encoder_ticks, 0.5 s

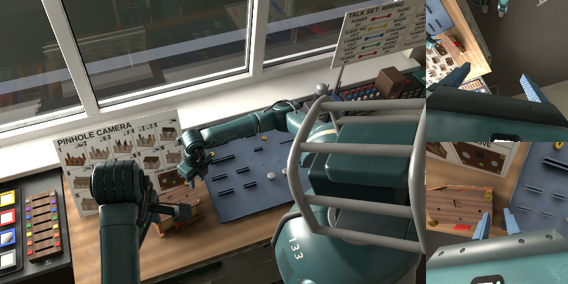R joints 42 50 -54 97 -119 90 65, 452 -287 128, 1 0 -100, -46 -89 0, 31. L joints 122 35 -79 93 -60 115 -112, 390 146 566, 0 0 -100, 0 100 0, 110. Torso joints 500. Base. Camera 171 393 1226, 19 -60 -77, -96 -28 -2
2529,2616,1436,3151,694,3066,2783,31,3431,2441,1147,3110,1368,3358,778,110,500,0,0,2048

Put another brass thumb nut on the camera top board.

2420,2835,1450,3183,782,2907,2433,31,3431,2441,1147,3110,1368,3358,778,110,500,0,0,2048
